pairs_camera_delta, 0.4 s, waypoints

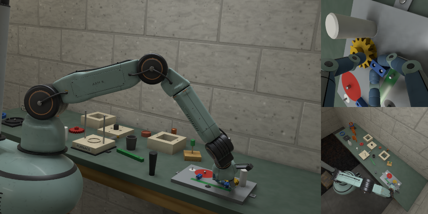R 267 296 1330, 27 63 73, -60 70 -39, 22, tips 0 -24 147, 13 7 147, -16 9 147. Base. Camera 606, 7 -97 -23

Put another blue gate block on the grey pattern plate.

position x=+2 y=-6 z=+0 grip=+12 thumb thumb_x=+0 thumb_y=-5 thumb_z=+0 index index_x=+8 index_y=+5 index_z=+0 middle middle_x=-6 middle_y=+4 middle_z=+0
